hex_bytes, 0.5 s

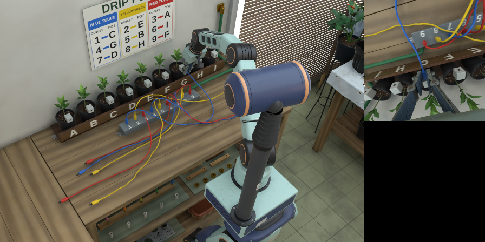R 75 1351 1596, -18 94 29, -81 2 -59, 12. Base. Camera 1486, 3 73 68, 100 -4 0

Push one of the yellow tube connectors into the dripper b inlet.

8027F97FC80681B800D05800800800
